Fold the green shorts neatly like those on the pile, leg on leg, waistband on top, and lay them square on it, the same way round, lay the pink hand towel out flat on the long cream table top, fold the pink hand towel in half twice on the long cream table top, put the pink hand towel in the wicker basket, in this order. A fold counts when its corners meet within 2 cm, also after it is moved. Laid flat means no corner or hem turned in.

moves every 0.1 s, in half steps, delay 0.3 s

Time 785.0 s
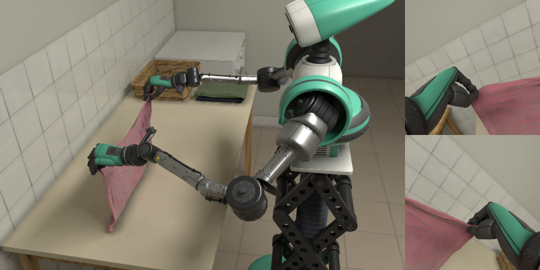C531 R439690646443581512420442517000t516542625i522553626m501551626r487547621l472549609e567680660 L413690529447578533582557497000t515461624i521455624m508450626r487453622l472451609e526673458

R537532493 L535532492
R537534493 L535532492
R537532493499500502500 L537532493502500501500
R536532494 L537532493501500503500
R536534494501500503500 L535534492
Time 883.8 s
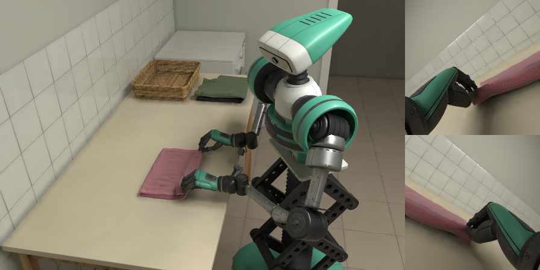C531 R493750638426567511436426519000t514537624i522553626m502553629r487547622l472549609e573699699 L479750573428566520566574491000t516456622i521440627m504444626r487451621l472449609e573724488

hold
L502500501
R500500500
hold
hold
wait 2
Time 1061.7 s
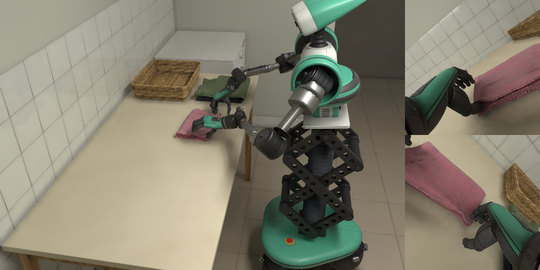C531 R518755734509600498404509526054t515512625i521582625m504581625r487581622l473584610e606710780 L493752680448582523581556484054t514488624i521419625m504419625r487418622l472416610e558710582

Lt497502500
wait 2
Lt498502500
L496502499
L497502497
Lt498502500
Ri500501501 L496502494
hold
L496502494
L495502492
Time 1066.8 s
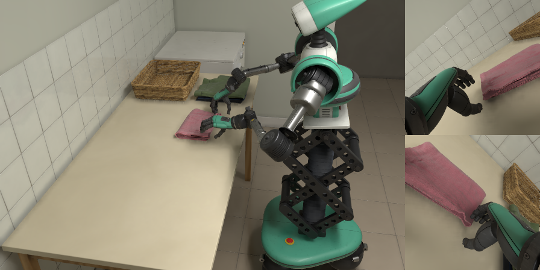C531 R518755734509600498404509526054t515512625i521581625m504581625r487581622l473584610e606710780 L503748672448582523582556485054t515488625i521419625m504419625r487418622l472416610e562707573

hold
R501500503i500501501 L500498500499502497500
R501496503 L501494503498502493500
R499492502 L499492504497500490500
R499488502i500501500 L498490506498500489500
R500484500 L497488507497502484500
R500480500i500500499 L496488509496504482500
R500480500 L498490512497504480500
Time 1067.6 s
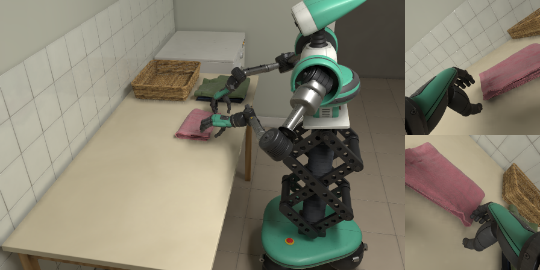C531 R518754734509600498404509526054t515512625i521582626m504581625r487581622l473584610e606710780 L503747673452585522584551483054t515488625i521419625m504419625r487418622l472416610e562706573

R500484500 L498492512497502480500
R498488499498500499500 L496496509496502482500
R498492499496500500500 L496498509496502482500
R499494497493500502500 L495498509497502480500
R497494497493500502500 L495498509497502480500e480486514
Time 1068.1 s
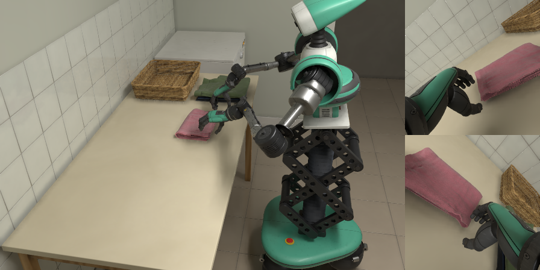C531 R518750734509600498404510526054t515512625i521582625m504581625r487581622l473584610e606709781 L503745675469593520591535479054t515488625i521419625m504419625r487418622l472416610e558703575

R495494496493500502500 L496500509497502480500
R494496493493500502500 L496500511497502480500
R493498491493500502500 L496500511497502480500
R491496490493498502500 L496502511496502482500
R491496490493498502500 L493502512496502482500
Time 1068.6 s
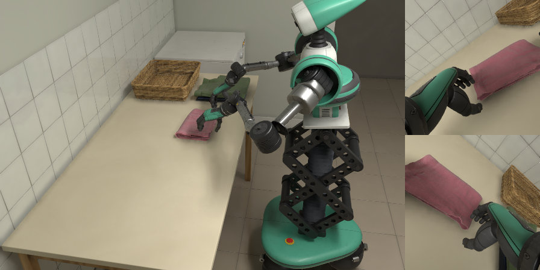C531 R517748733508599492404510525054t515512625i521582625m504581625r487581622l473584610e606708781 L502745678487598517596517477054t515488625i521419625m504419625r487418622l472416610e553701579

R491496490495500502500 L493504512496500482500
R493498491495500502500 L496502511497500484500
R493498491495500502500 L496502509499502487500
R494500493495500502500 L497502507498502489500
R498500495 L498502506498500493500
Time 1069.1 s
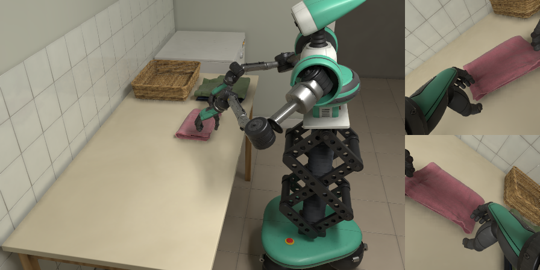C531 R514747731507599486403510524054t515512625i521582625m504581625r487581622l473584610e605709780 L502746681505599514597499475054t515488625i521419625m504419625r487418622l472416610e549700584

R499500497 L499500502500500496500
hold
hold
hold
hold
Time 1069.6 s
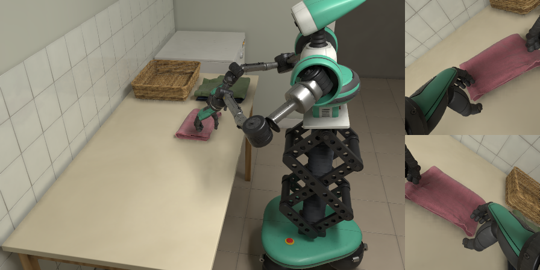C531 R513747729506598483403509524054t515512625i521582625m504581625r487581622l473584610e605710780 L501747682513598513596491474054t515488625i521419625m504419625r487418622l472416610e547700588

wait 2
R497500501 L499500502
L499502502
R494502500 L499506502
R491506501 L499508502
R491508501499498502500 L497510501501500503500
R493510502 L497512501
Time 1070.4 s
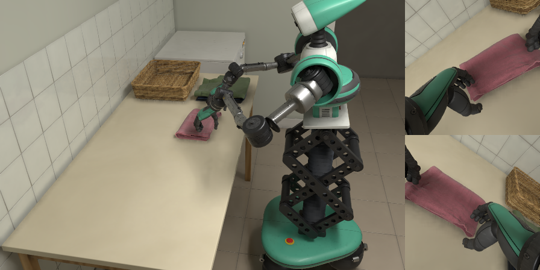C531 R513748729506598483403509524054t515512625i521582625m504581625r487581622l473584610e605710780 L501747683513598513596491474054t515488625i521419625m504419625r487418622l472416610e547700588

R497512501 L500514500
R498512499 L500516500
R500514500 L500516500
R500516500 L500514500
R500514500 L502512501
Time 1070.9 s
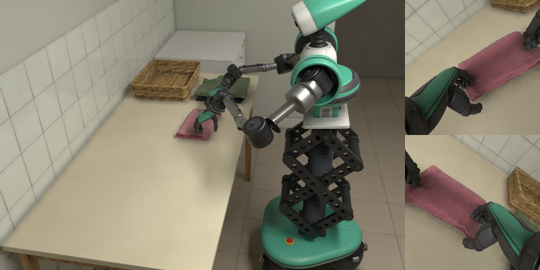C531 R511750730505598483403509523054t515512625i521582625m504581625r487581622l473584610e604710779 L501750683512598513596492474054t515488625i521419625m504419625r487418622l472416610e547701588

R501510498 L502510501
R500508500 L500508500
R500506500 L500506500
Lm500500501
hold
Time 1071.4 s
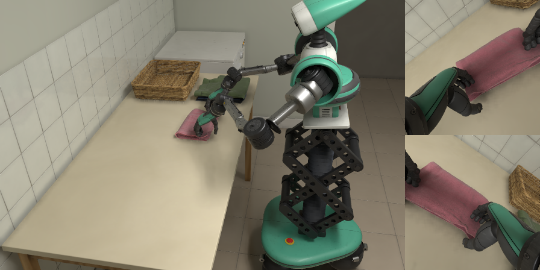C531 R511754729505598483403509523054t515512625i521582625m504581625r487581622l473584610e605712778 L501754683512598513596492474054t515488625i521419625m504419625r487418622l472416610e548703588

Rm500501500
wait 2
R500502500 L500502500
Lm499499500
hold
R500502500i500499500 L500504500
R500504500
Rm500501501
L500502500
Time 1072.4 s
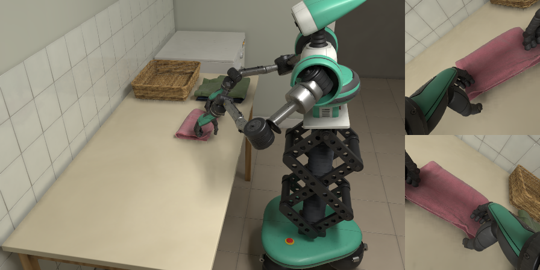C531 R511754730505598483403508523054t515512625i521582625m504581625r487581621l473584610e605712778 L501755683511598513596492474054t515488625i521419625m504419625r487418622l472416610e548703588

Rr500501500 Lm500499500
L500504500i499499501
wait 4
Ri500499501 Li500499500 B499500500
Lm501500501 B497500500
Rm499502500 Li501499499 B496500500
R503502499 B495500501
B494499501
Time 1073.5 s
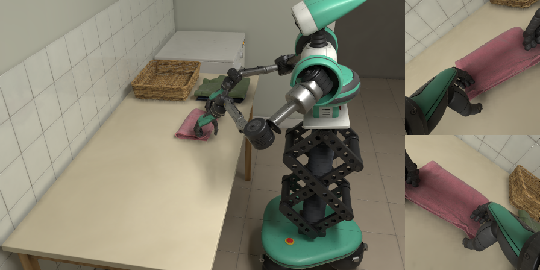C531 R511755730504598483403508523054t515512625i521581625m504581625r487582621l473584610e605712778 L501755683511598513596492474054t515488625i521419626m504418625r487418622l472416610e548703588

Ri500499499m500499500 Li500501500 B492499501
Rr501499500 B491499500
Lm499502500 B491500501
B491500501
Li499501500 B490499501
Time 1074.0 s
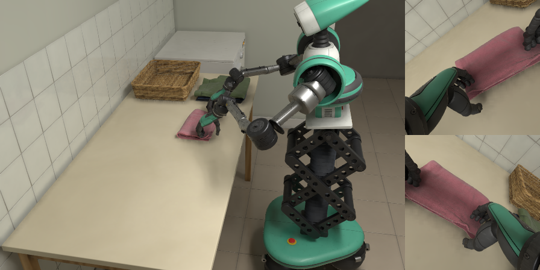C531 R513755729504598483403508522055t515512625i521581626m504583625r487583621l473584610e608712777 L504755682511598513596493474055t515488625i522418625m505418626r487418622l472416610e552703588

Rm500499501 B490499501
B490499501
Rm500498501r500500501 B489499501
Rm500498500r499500501 B489499501
B490500501
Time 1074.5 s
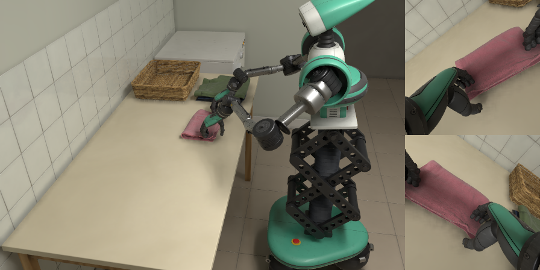C531 R518755728504598483403508522054t515512625i521581625m504582625r488582621l473584610e613712777 L509755681511598513596493475055t515488625i521419625m504418625r487418622l472416610e557703587

Ri500501500 B491500500
Rr500500499 Lm500502500 B492499500
Li500501501 B493499501
B494500501
B495500501
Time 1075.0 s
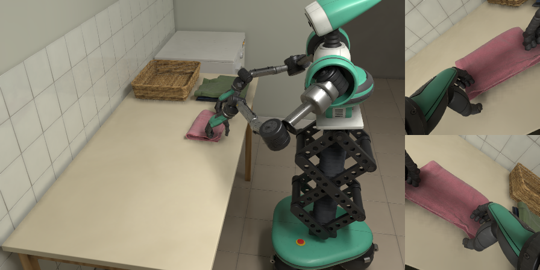C531 R524754726504598483403508522054t515512625i521581625m504581626r487582622l473584610e618712776 L514755680511598513597493475055t515488625i521419625m504418625r487418622l472416610e563703586

B496500500
B497500500
Li501500499
B499499500
Rm500499499 B498499500
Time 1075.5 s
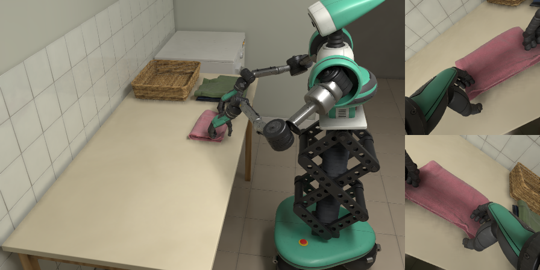C531 R527754726504598483403508522054t515512625i521582625m504581626r487582621l473584610e621712775 L517755679511598514597493475054t515488625i521419626m504419625r487418622l472416610e566703585

Ri500500501 B497500500
B496500501
Lm500501500 B495500501
Li499500500 B493500501
B492499500
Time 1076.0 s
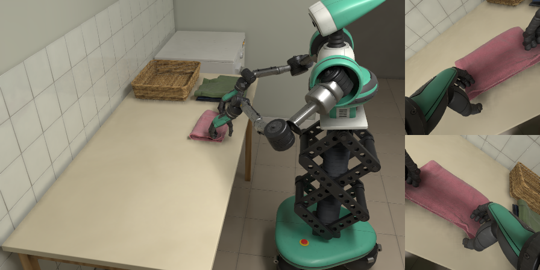C531 R528755726505598483403508522054t515512625i521582625m504581625r488582621l473584610e622712775 L518755679511598513597493475054t515488625i522419625m504419625r487418622l472416610e567703585

Ri500499499m500499501 Lm500500501 B491499501
B490499501
Rr500501501 B490500501
B490499501
Ri499500500 B490499501
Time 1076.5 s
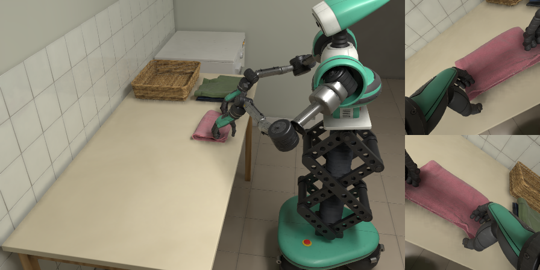C531 R531755725505598483403508521054t515512625i521581626m504582625r488582621l473584610e625712774 L522755678511598514597493475054t515488625i521419625m504419625r487418622l472416610e571703584

Lm500501500 B490499501
Li500500501 B490500501
B490500501
Rr500500499 B491499500
Ri501501500 B493499500
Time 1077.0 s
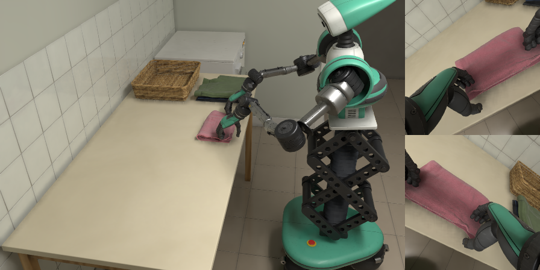C531 R537755724505598483403508521054t515512625i520581625m504582625r488582622l473584610e630712774 L527755677511598514597493476055t515488625i521419625m504418626r487418622l472416610e577703583

Lm500501500 B494500501
Li500500499m500501499 B494500501
B496499500
B497500500
Lm500501500
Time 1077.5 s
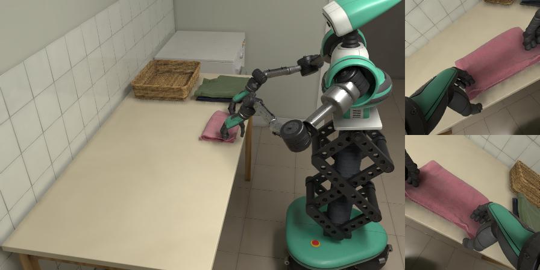C531 R541755723505598483403508521054t515512625i521582625m504582625r488582621l473584610e634712773 L532755676511599513597493476055t515488625i521419626m504418626r487418622l472416610e581703582

Li501500500
Ri500500501 B499499500
B497499500
Lm500501501 B495500501
Ri500499500m499498500 B493500501
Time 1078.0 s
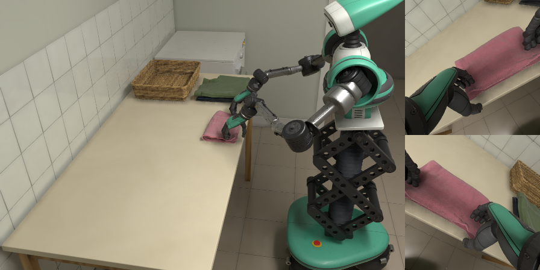C531 R542755722505598483403508521054t515512625i521582625m504582625r488582621l473584610e636712773 L533755676511598514597493476055t515488625i521418625m504418625r487418622l472416610e583703582

Rr500500501 Li499500500 B492499501
B491499500
Ri500500499 B491500501
B490500501
Li500501501 B490499501
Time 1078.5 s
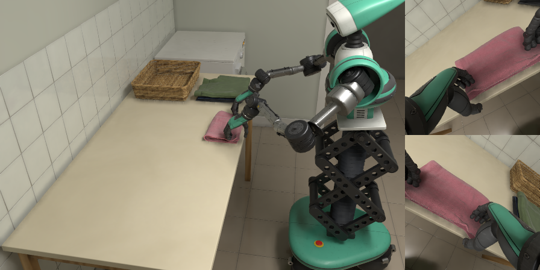C531 R545754722505598483402508520054t515512625i521581626m504581625r488582621l473584610e638712772 L536755675511598514597493476055t515488625i522418625m504418625r487418622l472416610e586703582

Rr500500499 B490499501
Lm500502501 B490499501
Rm500499500 Lm500502500 B490499501
B491499501
B492500500
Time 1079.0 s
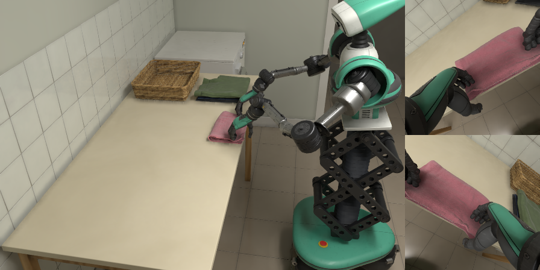C531 R550754720505598483402508520054t515512625i521581625m504581625r488582622l473584610e643712771 L541755674511598514597493477055t515488625i521419626m504418625r487418622l472416610e592703581

Li500500499 B493500500
Ri500501501 B495500500
B496500501
hold
Li500499500
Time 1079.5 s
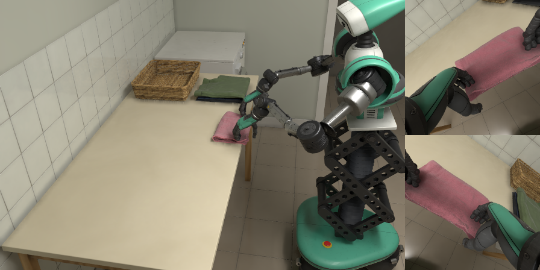C531 R555755720505598483402508520054t515512625i521581625m504581625r488582621l473584610e648712771 L546755673511598514597493477054t515488625i521419626m504419625r487418622l472416610e596703580

Lm499500500
hold
hold
R500500500500500500500i501500499m501500500r500500501 L500500500500500500500
R500498500501500503500 L500498500501500503500
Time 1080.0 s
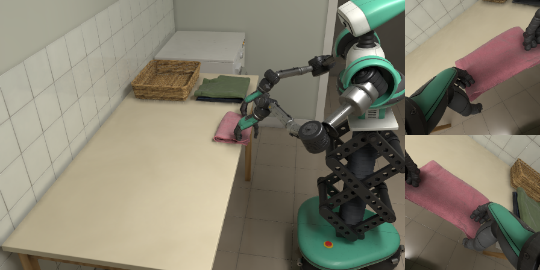C531 R556755719505598483402508520054t515512625i521581626m504581625r488582621l473584610e649712771 L547755673511598514597493477054t515488625i521419625m504419625r487418622l472416610e598703579

R503498499500502504500 L501498498500500504500
R505498498501502509500i500501500m500501500 L503498499502498507500m500499501
R505496498502502511500 L504496500502498511500
R507496498503504514500i499500500 L505496498503498514500
R507496498503504516500 L505496498503498516500m501499500
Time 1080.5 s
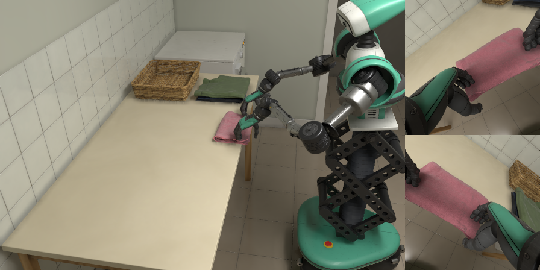C531 R556754719502599484402505521054t515512625i522581625m505581625r488582622l473584610e649712771 L547754673508599514597495477054t515488625i521419625m504419625r487418622l472416610e598703579

R508498496504504518500 L505496498504498518500
R508498496504504518500 L507496498504498518500
R508500496504504518500 L505498498504498518500
R507502498504504518500 L505502498504498518500
R508502496504502518500 L505504498504498518500m500501500
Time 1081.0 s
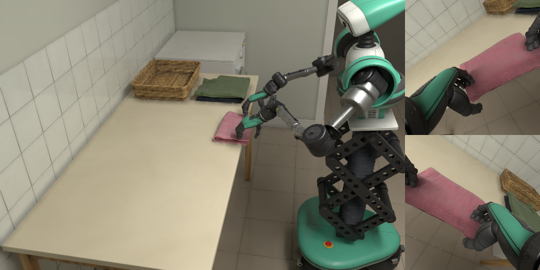C531 R557753719487598487403490524054t515512625i521581625m505581625r488582622l473584610e655713772 L548753672493598517597510479055t515488625i521418625m504418626r487418622l472416610e601705576

R508504496504502518500 L505504498504496518500
R506504496504504518500 L505504498506496519500
R506506496506504519500 L505506498506498519500
R506506496506502519500 L505506498504498518500
R506506496504502518500 L505506498504498518500e511508498
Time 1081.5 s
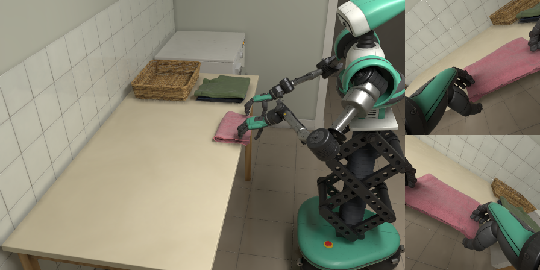C531 R558754718470595491407473526054t515512625i521581625m505581625r488582622l473584610e661715772 L549754672476595521594528483055t515488625i521418625m504419626r487418622l472416610e605708574

R503506497504504518500 L505506498504496518500
R503508499504504518500 L503508497504496518500
R503508499504504518500e515510493 L503510499504498518500
R503508499504504518500 L502508501504498518500
R501508498504502518500 L502508501504498518500
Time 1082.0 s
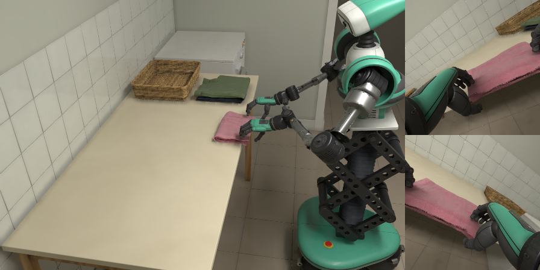C531 R559755717453588497415456527054t515512625i521581625m505581625r488582622l473584610e667719770 L549755671459588524589544487054t515488625i521418625m504419626r487418622l472416610e609711573

R500510500504502518500 L500510500504496518500
R499510502506504519500 L499508502506496519500
R500510500506504519500 L500508500506498519500
R500508500504504518500 L500508500504498518500
R500508500504502518500 L500508500504498518500
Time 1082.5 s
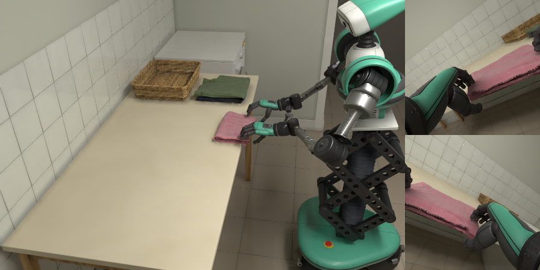C531 R559757718439579501424441527054t515512625i521581625m505581625r488582622l473584610e671722767 L549757671444579526580560491054t515488625i521418625m504419626r487418622l472416610e613715574

R498506499504502518500 L499506502504496518500
R497506501504504518500 L499506502504496518500
R496504500504504518500 L497506503504498518500
R494504500506504519500 L493504502504498518500e496508516
R491504501506502519500 L493504502506498519500
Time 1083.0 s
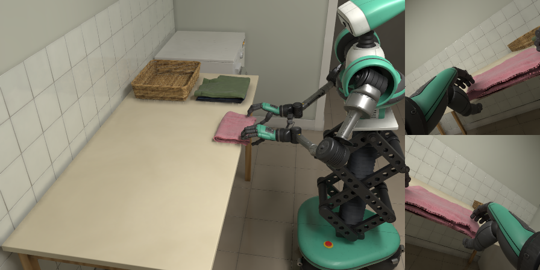C531 R558759718426567506437427527054t515512625i521581625m505581625r488582622l473584610e673726762 L548759671430567527568573496054t515488625i521418625m504419626r487418622l472416610e616719576

R491504501504502518500 L491504501506496519500
R492504504503504516500 L493504502503496516500
R493504502501502513500 L493502502502498511500
R496502500503502510500 L496500500503500510500
R496500499502502507500 L497500501502500507500
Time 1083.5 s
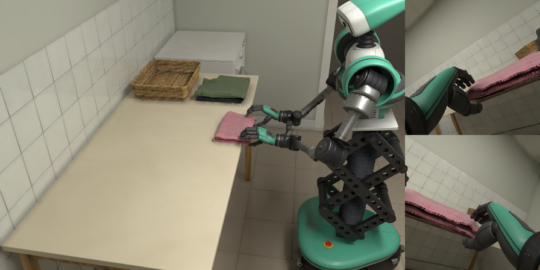C531 R555760718416552511451416525054t515512625i521581625m505581625r488582622l473584610e672729758 L546760672419552527555584501054t515488625i521418625m504419626r487418622l472416610e616723581

L497500501
hold
hold
hold
hold
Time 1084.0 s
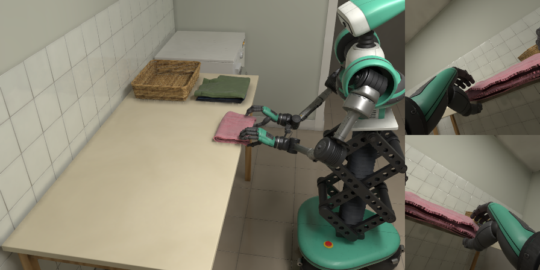C531 R554760718412546513458413525054t515512625i521581625m505581625r488582622l473584610e670730755 L544760672416547527549587502054t515488625i521418625m504419626r487418622l472416610e616724584

Rt500505500i500495500m499495500r500495500l500497500 Lt500495500i500505501m500506500r500505500l500503500
hold
Ri500495500m500495500r500495499l500497500 Li500505500m500506500r500505500l500503500
Rt500504500i500496500m500495500r500494499l500497500 Lt500496500i500506500m500506500r500506500l500503500
Rt500504500i500496500m500495500r500495500l500497500 Lt500496500i500507500m500506500r500506500l500503500
Rt500504500i500496500m500495500r500495500l500497500 Lt500496500i500506500m499506500r500506500l500503500
Rt500504500i500496500m500495500r500495500l500497500 Lt500495500i500507500m499506500r500506500l500503500
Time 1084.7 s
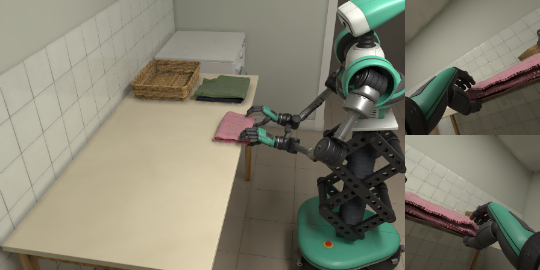C531 R554760718412546513458413525044t515517625i521576625m504576625r488576622l473580610e670730755 L544760672416547527549587502044t515483625i521424626m504425626r487423622l472420610e616724584

Rt500505499i500496500m500495500r500495500l500497500 Lt500495500i500507500m500506500r500506500l500503500
Rt500505500i500496500m500495500r500495500l500496500 Lt500495500i500507500m500506500r500506500l500503500
Rt500504500i500496500m500495500r500495500 Lt500495499i500507499m500507499r500506500l500503500
Rt500504500i500496500m500495500r500495500l500496500 Lt500495499i500507499m500507499r500506500l500504500
Rt499505500i500496500m500495500r500495500l500496500 Lt500495500i500507500m500507499r500506500l500504500
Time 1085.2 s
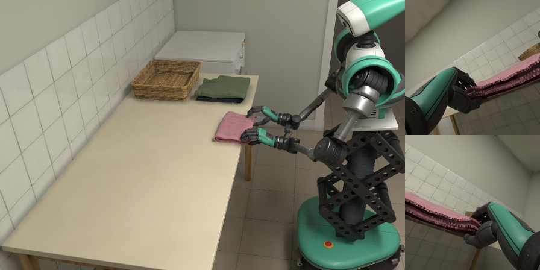C531 R554760718412546513458413525031t515523624i521570625m504569625r488568622l472575610e670730755 L544760672416547527549587502028t515477625i521435626m504434626r487433622l472424610e616724584

Rt499505500i500496501m500494500r500495500l500496500 Lm500506499r500506500l500504500
Rt499506499i500496500m500493499r500494500l500495500 Lt500496500i500507499m500507499r500506499l500505500
Rt500507499i500494500m500492499r500494500l500495500 Lt500495500i500508499m500507499r500507499l500506500
Rt500503499i500493499m500497498r500493499l500494500 Lt500494500i500508499m500507499r501506499l500506500
Rr500493499l500494500 Lt500493500i500509499m501502499r501506500l501506499
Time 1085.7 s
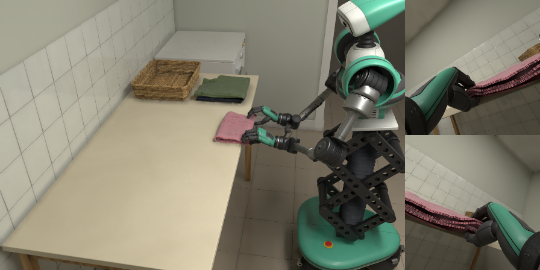C531 R554760718412546513458413525024t515526625i521565626m504564627r487562622l472569610e670730755 L544759672416547527549587503016t515472625i521442626m504440626r487442622l472430610e616724584

Ri500493500r500493499l500494500 Lt500491498m501506498r501507500l501510500
Rr500493499l500494500 Lt501482495i498513496m501509497l500513500
Ri500493499r501493499l500494500 L500504500500500500500t502474491i498516494m500512496l500511500
Ri500491499m500501501r501493499l500494500 L500506500t502473490i498517493m500512495r501506497
Rr501498499l500494499 Lm501511495
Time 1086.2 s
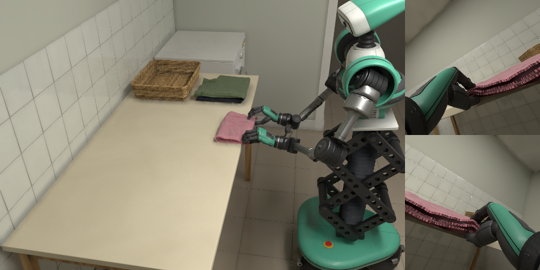C531 R554759718412546513458413524018t516527625i521558626m504561625r487555622l472560610e670730755 L545759672416546527549587503012t516471626i522446627m504442627r487448623l472442610e616724584

Rt500509499i500494498m500499500r500500499l501498499
Rt501518496i499491496m501496499r500499499
Rt501526492i499487494m501494497r501496498 Lm501511495
Rt502525492i499484494m501494498l500499500
hold
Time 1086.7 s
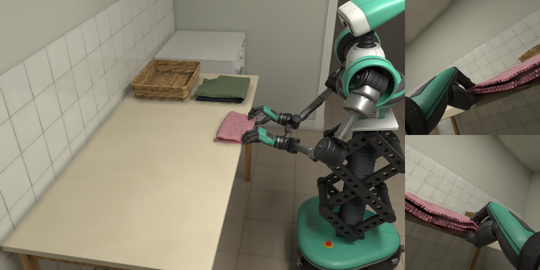C531 R555759718412546513458413524017t516527625i521555627m504561625r487553622l473552609e670730755 L544759672415545527548588503008t516468625i522445627m504444627r487450623l472451609e616724584

hold
Ri497482493m500495498l500499500
Rt501522492
Rm500494498
Rr500496498l500499500
hold
Rt503523492
